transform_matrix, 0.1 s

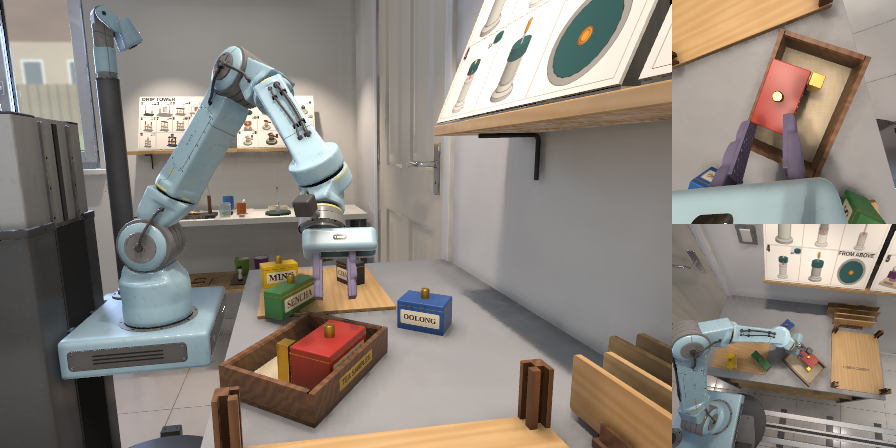R 393 -408 109, -7 -58 -81, -99 12 0, 34. Base. Camera 333 -955 291, 14 98 -16, 99 -15 -2
matrix: -0.097 -0.993 -0.072 0.393 -0.806 0.121 -0.579 -0.408 0.584 0.001 -0.812 0.109; gripper: 0.034
base: 0.000 0.000 0.000

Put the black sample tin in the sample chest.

matrix: 0.028 -0.999 0.022 0.404 -0.816 -0.036 -0.577 -0.366 0.577 -0.001 -0.817 0.111
